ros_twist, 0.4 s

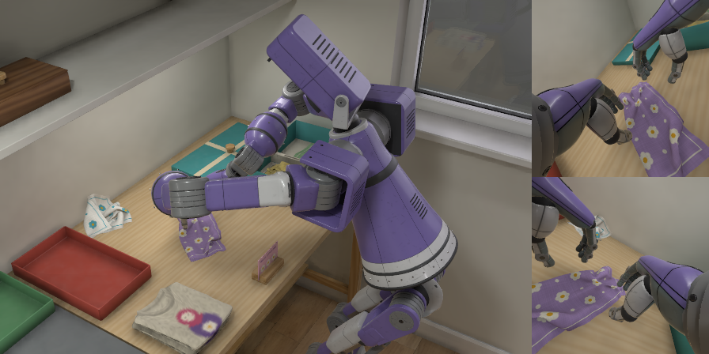R 509 6 84, 7 9 -99, 99 -15 6, 46, tips 15 16 124, 21 77 126, 4 77 125, -12 78 122. L 547 126 84, -5 -11 -99, -72 69 -4, 46, tips 15 -17 124, 21 -78 126, 4 -78 125, -12 -78 121. Base. Camera -444 1368 1281, 41 -73 -55, -87 -49 0

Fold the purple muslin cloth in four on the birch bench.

right_twist: {linear: {x: -0.008, y: 0.047, z: -0.060}, angular: {x: 0.06, y: -0.01, z: -0.56}}
right_gripper: {position: 0.046}
right_thumb: {thumb_x: 0.000, thumb_y: 0.000, thumb_z: 0.000}
right_index: {index_x: 0.000, index_y: 0.000, index_z: 0.000}
right_middle: {middle_x: 0.000, middle_y: 0.000, middle_z: 0.000}
right_ring: {ring_x: 0.000, ring_y: 0.000, ring_z: 0.000}
left_twist: {linear: {x: 0.018, y: -0.042, z: -0.061}, angular: {x: -0.06, y: 0.06, z: -0.57}}
left_gripper: {position: 0.046}
left_thumb: {thumb_x: 0.000, thumb_y: 0.000, thumb_z: 0.000}
left_index: {index_x: 0.000, index_y: 0.000, index_z: 0.000}
left_middle: {middle_x: 0.000, middle_y: 0.000, middle_z: 0.000}
left_ring: {ring_x: 0.000, ring_y: 0.000, ring_z: 0.000}
cmd_vel: {linear: {x: 0.000, y: 0.000}, angular: {z: 0.000}}
